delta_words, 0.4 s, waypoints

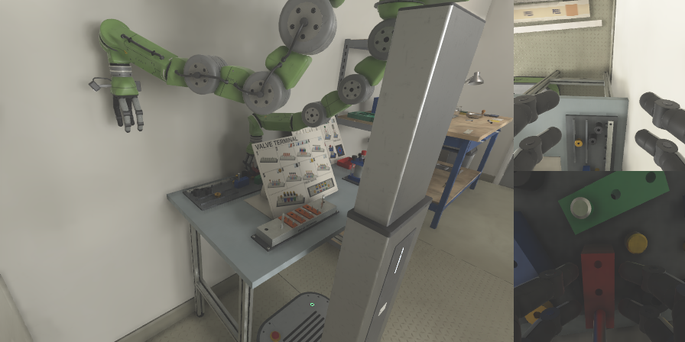R 11 510 1191, 0 100 0, -86 0 -51, 34, tips 18 -25 147, 18 25 147, -18 25 147, -18 -25 147. L -407 207 816, 0 100 0, -64 0 77, 68, tips 19 42 147, 18 -42 146, -18 -42 147, -18 41 146. Base. Camera 551, 2 40 92, 100 -4 0

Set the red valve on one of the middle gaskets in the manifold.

R right 0 ccw 1 close 11t500506500i500494500m500494500r500506500 L down 1 close 1t500500500i500501500m500501500r500500500 B500500500
